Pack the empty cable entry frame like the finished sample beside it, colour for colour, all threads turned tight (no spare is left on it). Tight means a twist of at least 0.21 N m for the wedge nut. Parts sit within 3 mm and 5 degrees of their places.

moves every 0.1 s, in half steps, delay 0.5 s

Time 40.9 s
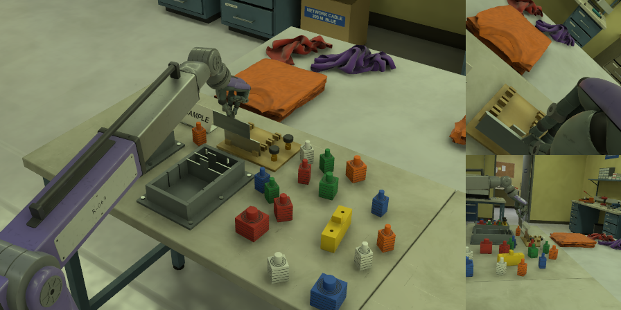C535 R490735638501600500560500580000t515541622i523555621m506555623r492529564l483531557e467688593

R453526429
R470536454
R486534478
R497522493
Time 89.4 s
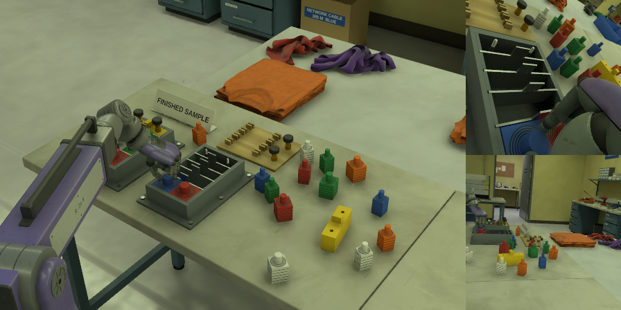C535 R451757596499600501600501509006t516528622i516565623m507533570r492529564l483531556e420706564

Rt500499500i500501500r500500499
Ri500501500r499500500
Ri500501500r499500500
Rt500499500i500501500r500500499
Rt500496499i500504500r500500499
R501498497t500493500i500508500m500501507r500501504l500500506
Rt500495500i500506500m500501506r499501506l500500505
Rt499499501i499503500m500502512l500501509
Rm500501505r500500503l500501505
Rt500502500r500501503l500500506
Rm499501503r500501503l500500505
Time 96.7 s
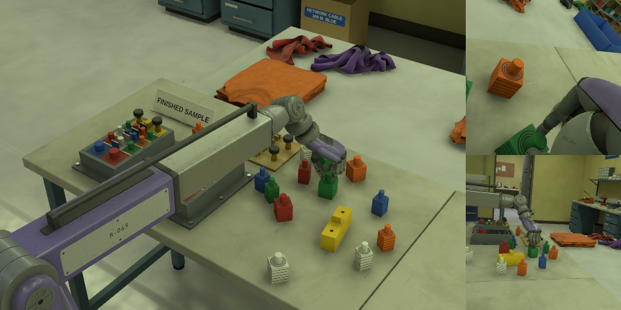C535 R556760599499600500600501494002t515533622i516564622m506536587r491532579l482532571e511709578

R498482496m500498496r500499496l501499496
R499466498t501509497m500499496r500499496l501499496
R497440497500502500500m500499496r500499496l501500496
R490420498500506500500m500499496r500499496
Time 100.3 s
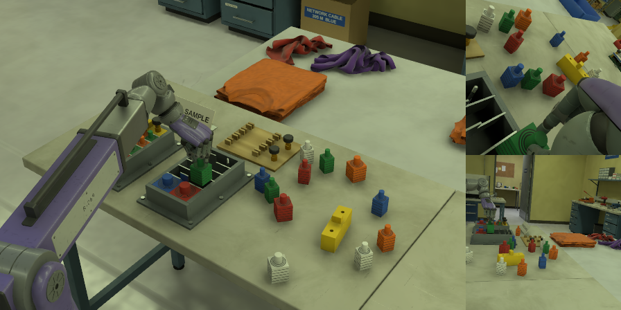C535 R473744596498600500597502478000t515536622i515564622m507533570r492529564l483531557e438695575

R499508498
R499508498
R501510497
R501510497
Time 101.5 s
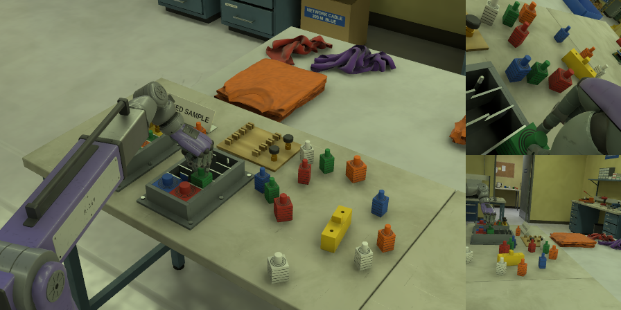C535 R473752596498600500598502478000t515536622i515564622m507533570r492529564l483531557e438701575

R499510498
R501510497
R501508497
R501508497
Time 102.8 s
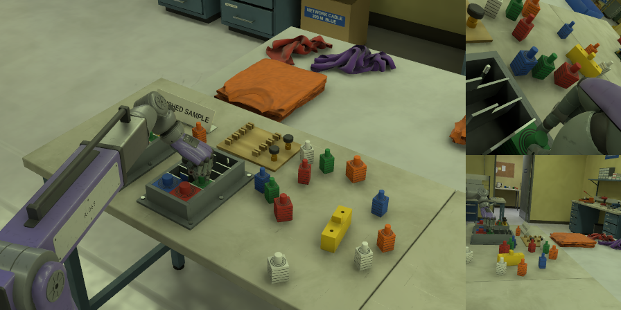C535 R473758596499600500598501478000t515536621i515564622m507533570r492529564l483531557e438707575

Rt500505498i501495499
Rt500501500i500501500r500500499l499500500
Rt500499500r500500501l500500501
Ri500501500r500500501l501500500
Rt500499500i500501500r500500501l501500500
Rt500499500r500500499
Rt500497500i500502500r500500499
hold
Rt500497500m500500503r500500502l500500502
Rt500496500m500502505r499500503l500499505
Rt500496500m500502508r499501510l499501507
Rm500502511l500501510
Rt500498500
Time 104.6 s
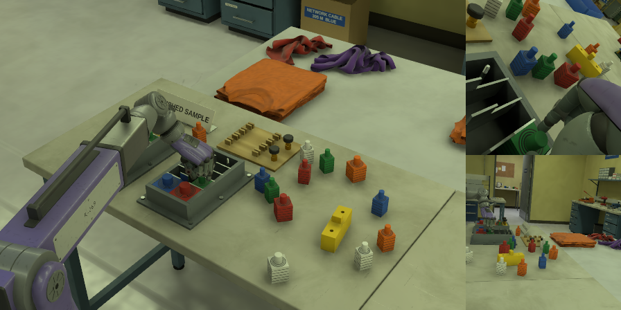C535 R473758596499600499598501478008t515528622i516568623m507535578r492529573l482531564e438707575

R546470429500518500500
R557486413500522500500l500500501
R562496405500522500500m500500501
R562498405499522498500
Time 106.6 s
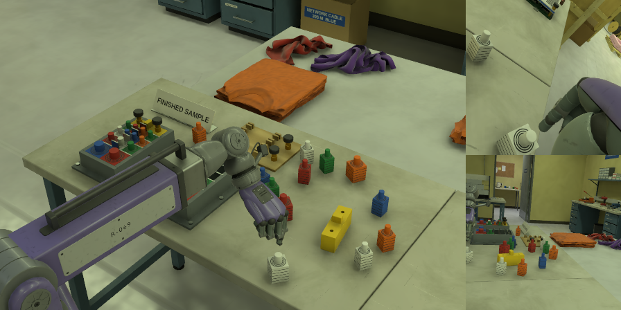C535 R517750528500600500569500428014t515524622i515571623m506537587r492531578l482532570e477700528

R500510500
R500520500
R502526499
R502524499
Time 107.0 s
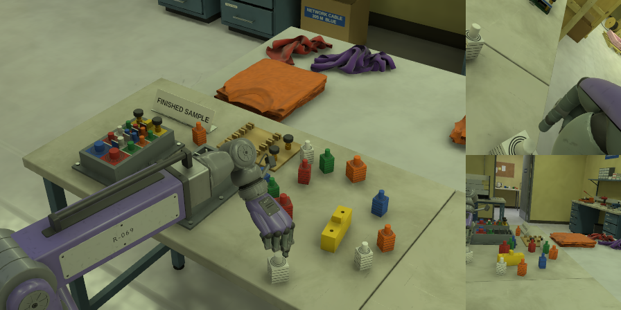C535 R519754524500600500568500426014t515524622i515571623m506537587r492531578l482532570e479704526

R501516497
R499506498
hold
hold
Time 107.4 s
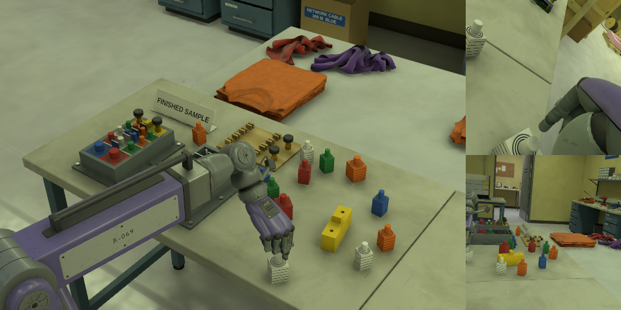C535 R519757525500600500568500427014t515524622i515571623m506537587r492531578l482532570e479706526

Rt500503500
Rt500504500i500498500
Rt500504500
Rt500504500
Rt500504500i500498500
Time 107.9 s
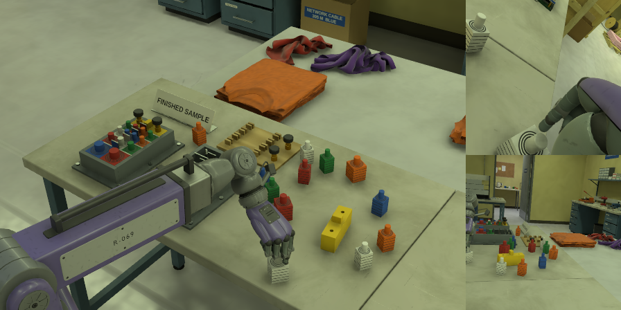C535 R520760525500600500568500427014t515524622i515571623m506537587r492531578l482532570e479708526

hold
Rt500503500i500498500
Rt500503500i500498500
Rt500503500i500498500
Rt499503500i500498500
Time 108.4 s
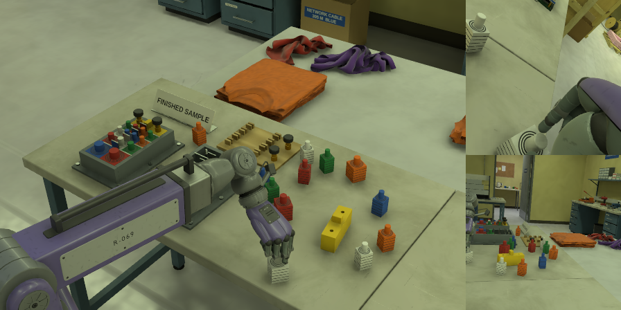C535 R520759525500600500568500427009t515528622i515569623m506537587r492531578l482532570e479708526

Rt500504500i501497500
Ri501496499
Rt500499500i500499500
Rt500503498i500495499m500499499r500500498l500500499
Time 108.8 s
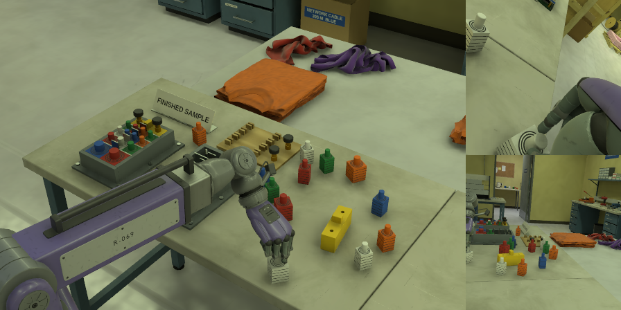C535 R520759525500600500568500427004t515532622i515567623m506537587r492531578l482532570e479708526

Rt501508497i501491499m500498496r500499496l501499497
Rt501510496i501489498l502499496
Rm500498496r500499496l502499496
Rt501511497m500498496r500499496l502499496
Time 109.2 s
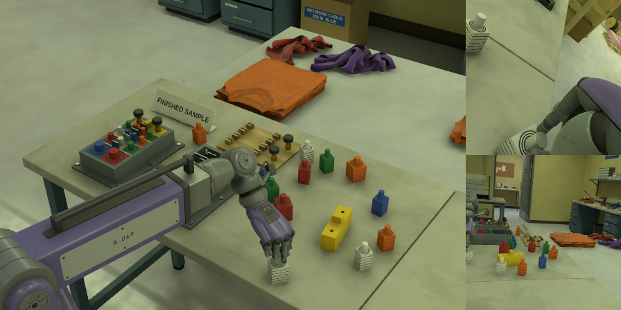C535 R520759525500600500568500427001t515535622i516565623m506537587r492531578l482532570e479708526

R499490498i501491498m501498496r500499496l501499496
R499474498m501499496r500499496l501499496
R498448501500496500500t501511496m500499496r500499496l501499496
R495420504500488500500m500499496r500499496
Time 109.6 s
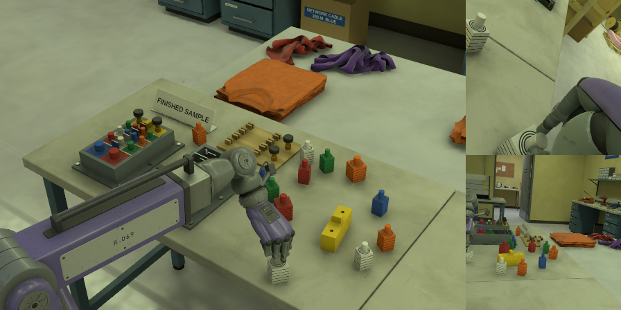C535 R520760525500600500568500427000t515535621i516563622m506535584r492531576l482532568e479708526

R483408520500482500500m500499496r500499496l500500498
R466418543500480500500m500499496r500499496
R450442567499478498500
R439468582500478500500m500500497r500500496l500501499
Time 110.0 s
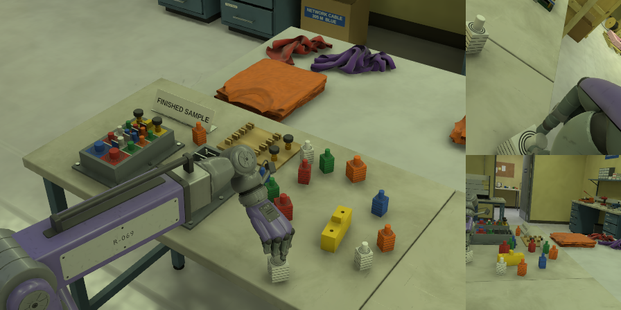C535 R520758525500600500568500427000t515535622i516563622m507533580r492530572l484530563e479707526

R433488589500478500500
R432498591501478502500
R433500593501478502500m500501498r499500497l501501499
R434500591501480502500
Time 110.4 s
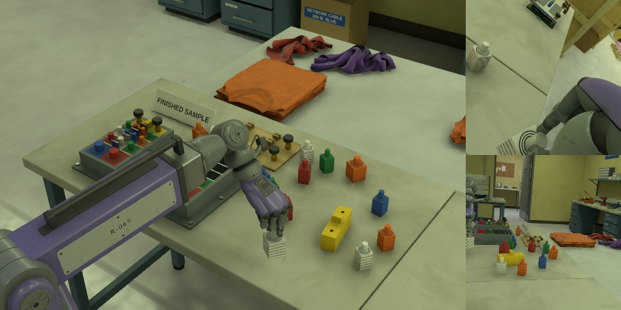C535 R516741529500600500575500434000t515536622i515564622m507532575r492528568l483530559e475694528

R432500591503480501500
R432500591503478501500
R432498591503478501500
R434498591501478502500
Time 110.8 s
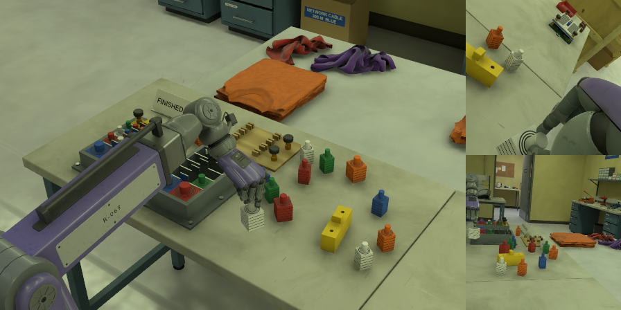C535 R503737547501600499585499447000t515536622i515564622m507532572r492528565l483531557e463691539

R432500591501478502500
R432500591503478501500
R433498589503478501500
R438498585503480501500
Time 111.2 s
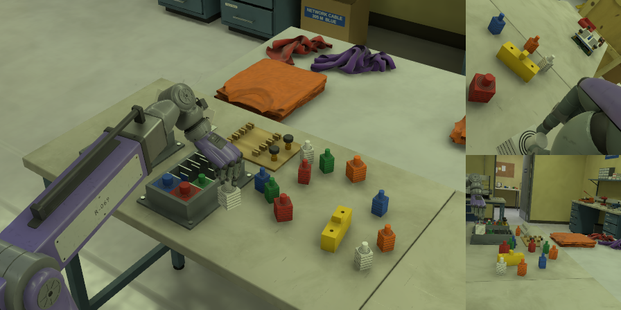C535 R490737567501600499591499460000t515536622i515564622m507533571r492528564l483531556e451691553

R448500572500484500500
R463502550500488500500
R479500528503492501500
R491498510503496501500
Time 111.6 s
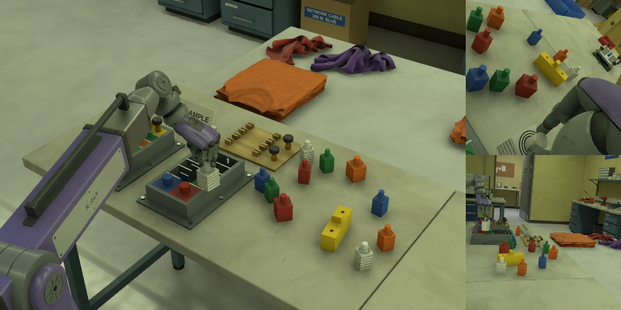C535 R476738586501600499597499474000t515536622i515564622m507533571r492528564l483531556e440690566

hold
hold
hold
hold
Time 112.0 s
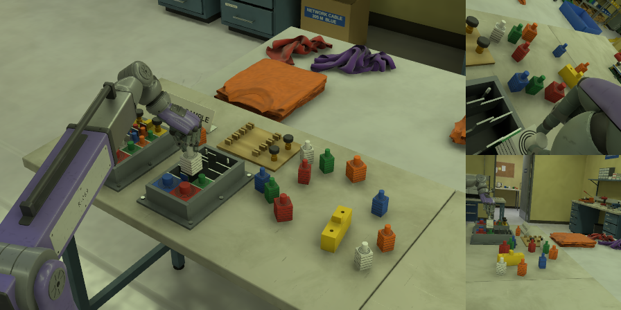C535 R466738601501600499599499485000t515536622i515564622m507533571r492528564l483531556e431691577

R503498497
R503500497
R504502498
R502506499
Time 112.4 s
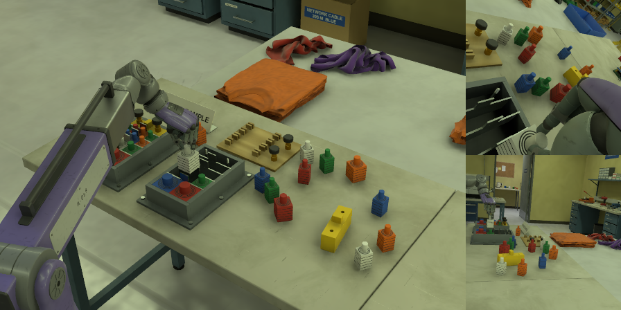C535 R464738603501600500599499487000t515536622i515564622m507533571r492528564l483531556e430691578

R501508497
R499510498
R499508498
R499510498
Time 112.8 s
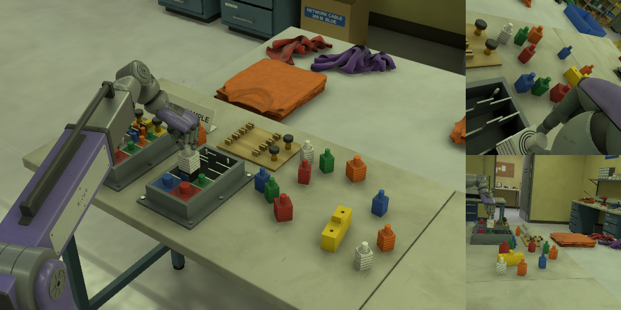C535 R465738602501600500599499487000t515536622i515564622m507533571r492528564l483531556e430691578

R501510497
R501510497
R501508497
R499508498
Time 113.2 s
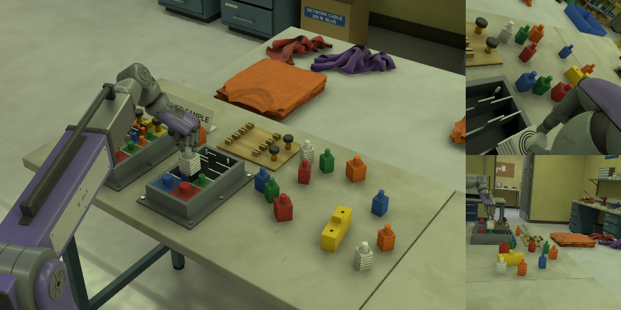C535 R465740603501600500599499487000t515536622i515564622m507533571r492528564l483531556e431692578

R499508498
R501508497
R501510497
R501510497
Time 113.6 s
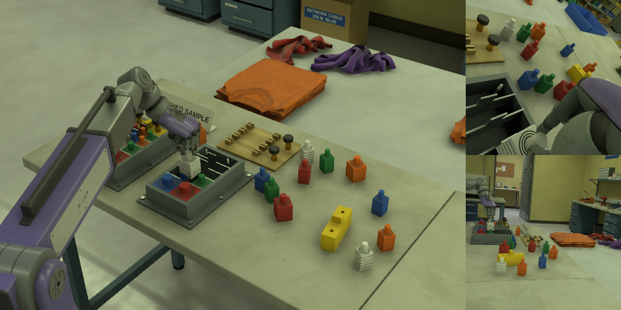C535 R465743603501600500599499487000t515536622i515564622m507533571r492528564l483531556e431695578

R499510498
R499508498
R499508498
R501508497
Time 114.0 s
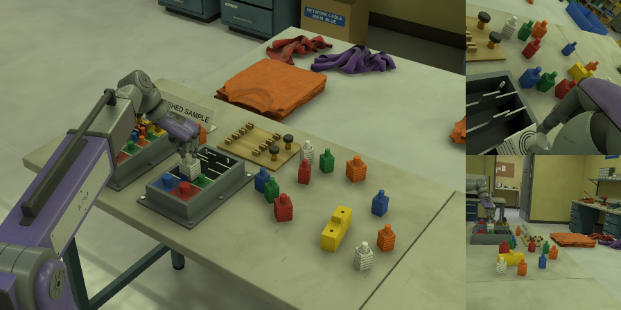C535 R465745603501600500599499487000t515536622i515564622m507533571r492528564l483531556e431696578

R501510497
R501510497
R500510496
R500508496
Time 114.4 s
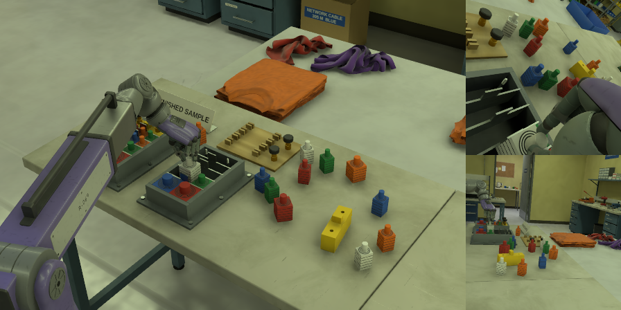C535 R465747603501600500599499487000t515536622i515564622m507533571r492528564l483531556e430698578

R499508498
R500508500
R499510498
R501510497497502499500
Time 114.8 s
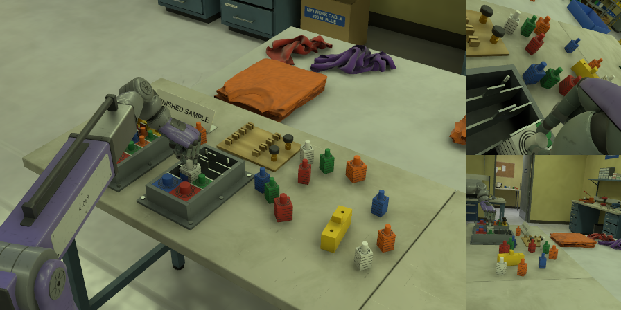C535 R465750603501600500599499487000t515536622i515564622m507533571r492528564l483531556e431700578

R501508497
R501508497
R501510497
R499510498
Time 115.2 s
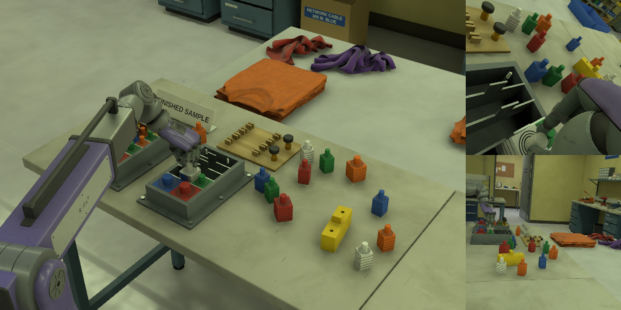C535 R465752603501600500599499487000t515536622i515564622m507533571r492528564l483531556e431702578

R499510498
R501510497
R501508497
R501506497
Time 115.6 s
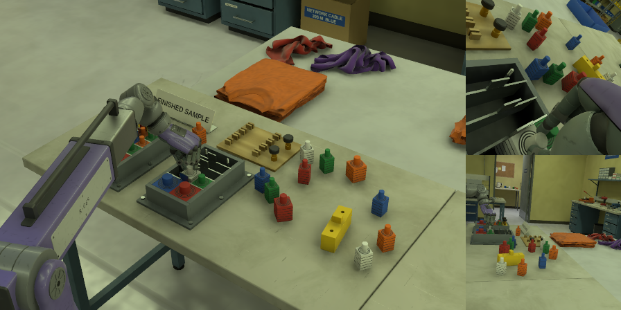C535 R465754602501600498599499486000t515536622i516564622m507533571r492528564l483531556e430704579

R501498497
R501496497
hold
hold
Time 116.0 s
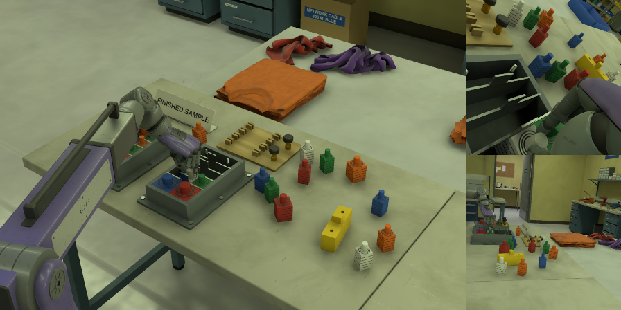C535 R465757602501600498599499486000t515536622i516564622m507533571r492528564l483531556e430707579

hold
hold
Rt501508497i501491498m500500499l500500501
Rt500504499i500496499r500500499
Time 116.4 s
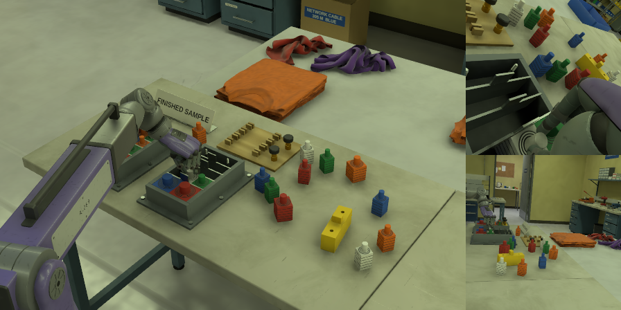C535 R465757603501600498599499486000t515536622i516563622m507533571r492528564l483531556e430707579

Rt500499500i500501500m500500501r501500500l501500500
Rm500500501r501500500l501500500
Ri500501500r499500500
Rt500499500i500501500r499500500
Rt500498500i500502501m500500499
Rt500496500i500504501
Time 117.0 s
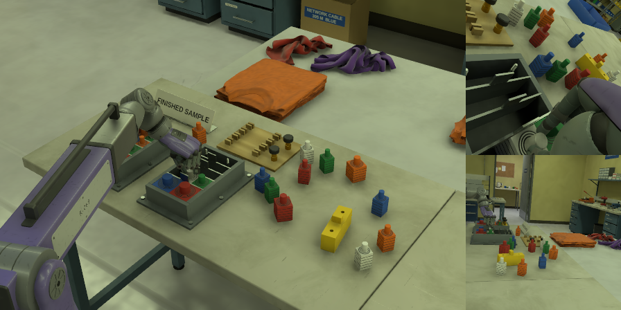C535 R465757602501600498599499486000t515535622i516563622m507533570r492528564l483531556e430707579

Ri500503500
Rt500496500i500501500m500500503r500500503l500500504
Rt500497500m500499508r500501506l500500505
Rm500501506l500500510
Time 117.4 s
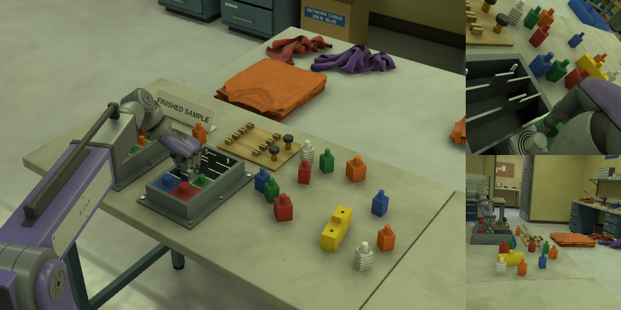C535 R465757602501600498599499486001t515534622i516565622m507533571r492528564l483531556e430707579

Rm499503510r499502508l500500505
Rt500499500l500500506
R499492498t500497500i499502500m500502507r499502505l500500505
R499478498m500501505r500501503l500501502
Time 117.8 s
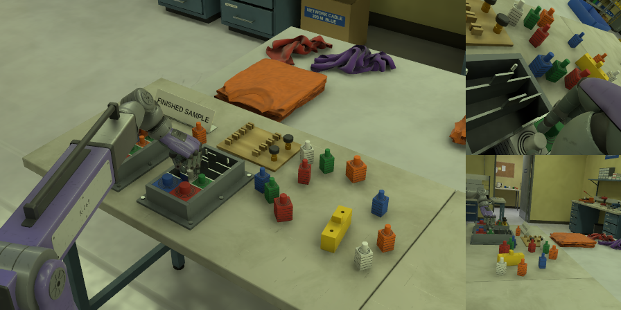C535 R465757602501600498599499486006t515530622i516568623m507533571r492528565l483531557e430707579

R510464494m500501503r500501502l500501502
R536456483m500501502l500501502
R564462471502502499500l500501504
R589476463502504499500l500501502
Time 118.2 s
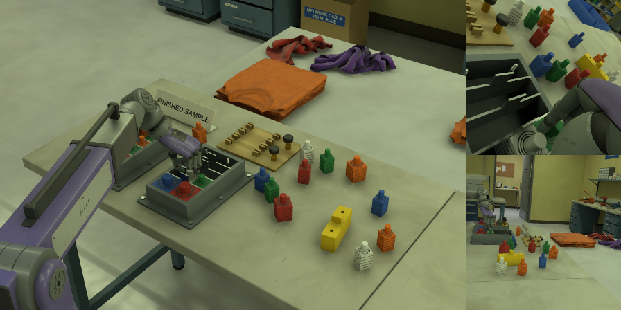C535 R465757602501600498599499486009t515528622i516568623m506535582r491530574l483531564e430707579

R601492457500504500500l500501502
R605500456500504500500
R604500454502504499500
R604498454502506499500
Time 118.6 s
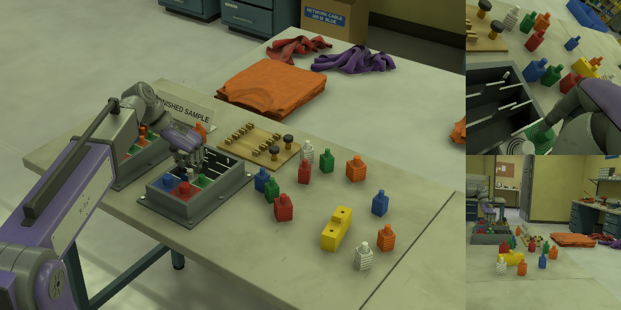C535 R468752601501600498599499486013t515525622i515570623m506536586r491531577l482531568e433702577

R605498456
R607498455500504500500
R603500455500504500500
R595504458502506499500
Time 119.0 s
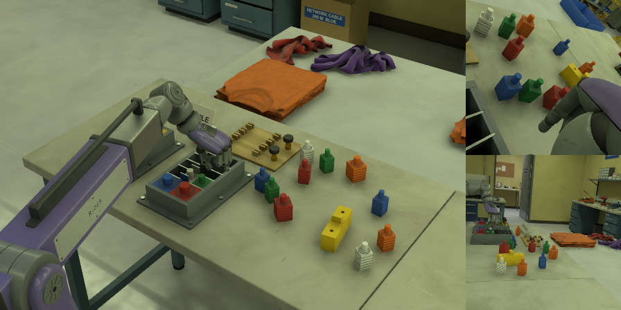C535 R487749593500600499599499484013t515525622i515570623m507536587r491532578l482532570e449700571

R579512465
R549522477
R520526490
R505516496
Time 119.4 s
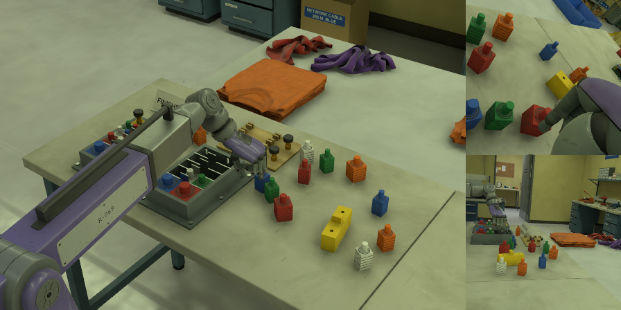C535 R508749584500600500598500481013t515525622i515570623m507536587r491532578l482532570e467700564

hold
hold
hold
R499510498
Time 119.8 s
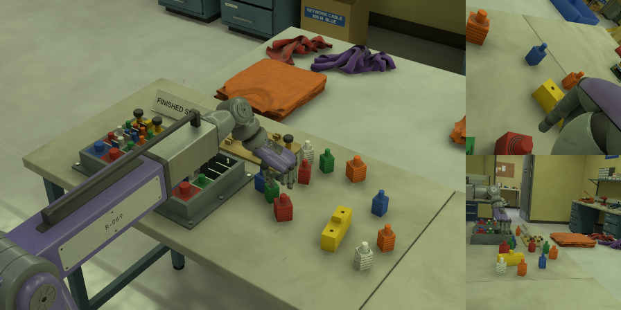C535 R524752577499600500598501478013t515525622i515570623m507536587r491532578l482532570e481702560

R499520498
R499526498
R497524497500502500500
R498514496
R499504498
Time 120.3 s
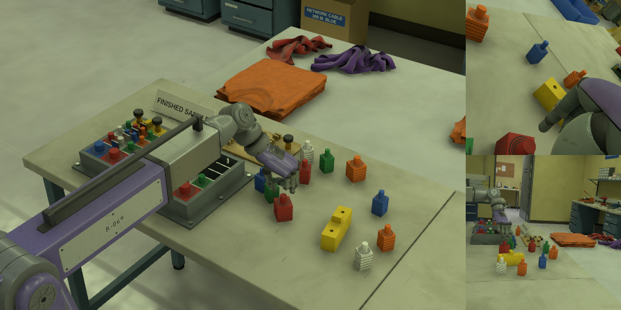C535 R525754577500600500598500478013t515525622i515570623m507536587r491532578l482532570e482704559

hold
hold
hold
Rt500503500i500497500
